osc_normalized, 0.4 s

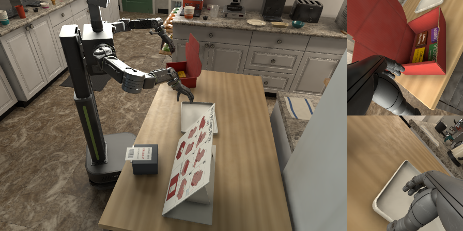R 499 -325 935, 1 0 -100, 96 -28 1, 62, tips 13 2 105, 18 76 106, 4 77 106, -11 77 102, -23 78 90. L 508 205 1021, 0 0 -100, -64 77 0, 81, tips 12 11 103, 18 -89 104, 4 -89 105, -11 -90 102, -23 -88 86. Base. Camera 133 -1424 1757, 20 75 -63, 97 -24 3

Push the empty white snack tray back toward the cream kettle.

[-0.441, -0.264, -0.055, -0.003, 0.001, -0.014, -0.54, 0.000, 0.000, 0.000, 0.000, 0.000, 0.000, 0.000, 0.000, 0.000, 0.000, 0.000, 0.000, 0.000, 0.000, 0.000, 0.000, -0.002, 0.000, 0.000, 0.000, 0.000, -1.00, 0.000, 0.000, 0.000, 0.000, 0.000, 0.000, 0.000, 0.000, 0.000, 0.000, 0.000, 0.000, 0.000, 0.000, 0.000, 0.000, 0.000, 0.000]
